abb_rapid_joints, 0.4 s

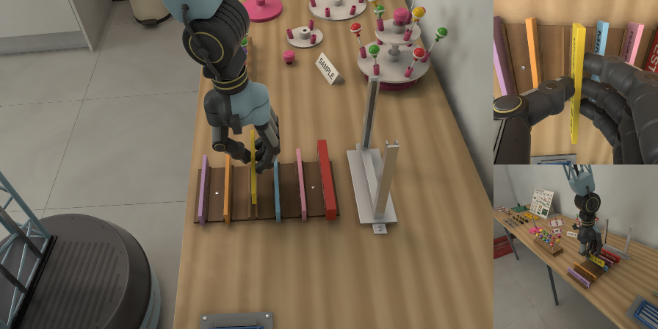R joints -5 52 -5 108 17 15 -20, 704 16 105, 10 1 -100, 99 10 10, 1, tips 0 -11 174, 30 12 178, 0 13 178, -30 13 178. Torso joints 689. Camera 822 -573 762, -14 64 -75, 99 10 -10
MoveAbsJ [-5.0,52.5,-4.8,107.9,16.8,14.8,-19.5], vmax, fine, tool0;
g_MoveTo 0.7;
Set_thumb [0.0,-11.3,173.9];
Set_index [30.3,12.4,177.7];
Set_middle [0.0,12.8,177.8];
Set_ring [-30.3,13.1,177.9];
Set_torso [688.5];

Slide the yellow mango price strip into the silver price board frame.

MoveAbsJ [-8.2,49.7,-9.0,98.7,15.8,27.5,-16.8], vmax, fine, tool0;
g_MoveTo 0.4;
Set_thumb [0.0,24.5,151.0];
Set_index [30.3,-9.7,166.6];
Set_middle [0.0,-10.4,166.7];
Set_ring [-30.3,-10.1,166.8];
